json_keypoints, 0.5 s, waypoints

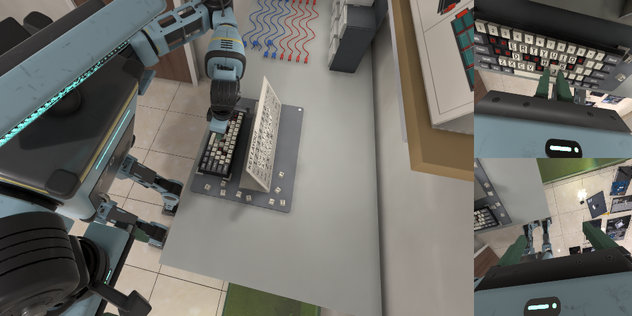R 344 -262 335, 0 0 -100, 0 -100 0, 110. L 352 208 70, -13 0 -99, 0 -100 0, 15. Base. Camera 530 -233 770, -12 46 -88, 97 24 -1
{"right": {"points": [343.3, -261.7, 454.9, 343.7, -196.7, 334.9, 343.6, -326.7, 335.0]}, "left": {"points": [367.3, 208.2, 188.5, 351.9, 190.7, 69.5, 351.8, 225.3, 69.5]}, "base": [0.0, 0.0, 0.000]}

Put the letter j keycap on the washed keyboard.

{"right": {"points": [343.4, -261.7, 454.8, 343.7, -196.8, 334.8, 343.6, -326.8, 334.9]}, "left": {"points": [366.1, 208.5, 173.5, 350.8, 194.1, 54.5, 350.7, 223.1, 54.5]}}
